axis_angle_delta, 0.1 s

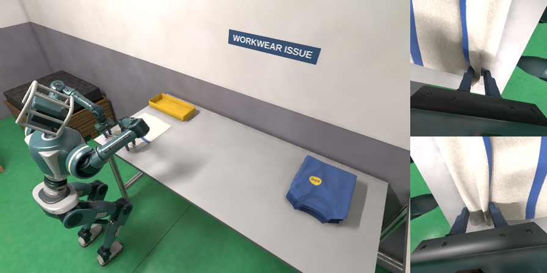R 382 -105 820, -2 -1 -100, 100 -1 -2, 46. L 370 120 820, 3 -1 -100, -100 0 -3, 25. Base. Camera -273 -1182 1923, 62 43 -66, 58 -82 0

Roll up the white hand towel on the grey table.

right position: 0.0 0.0 0.0; rotation: -0.63 -0.36 0.69 0.1
left position: -0.3 0.1 -0.1; rotation: 0.13 0.98 -0.16 0.1; gripper: 2.1
